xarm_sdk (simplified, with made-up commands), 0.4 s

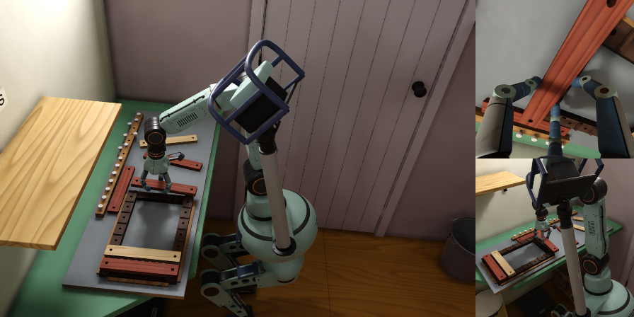R 357 40 71, 0 0 -100, 18 98 0, 54, tips 0 -33 149, 31 19 149, -30 19 148. Base. Camera 182 1256 1262, -7 -76 -65, -100 3 6
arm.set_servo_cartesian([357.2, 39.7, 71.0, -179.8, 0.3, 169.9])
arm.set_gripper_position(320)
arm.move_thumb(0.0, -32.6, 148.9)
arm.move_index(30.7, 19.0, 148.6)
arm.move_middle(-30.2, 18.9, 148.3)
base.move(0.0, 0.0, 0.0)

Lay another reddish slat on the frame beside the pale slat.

arm.set_servo_cartesian([370.9, 132.4, 76.9, -180.0, 0.1, 171.8])
arm.set_gripper_position(232)
arm.move_thumb(0.0, -23.7, 146.9)
arm.move_index(24.9, 12.8, 147.2)
arm.move_middle(-25.9, 13.2, 147.2)
base.move(-0.2, 0.0, 0.0)
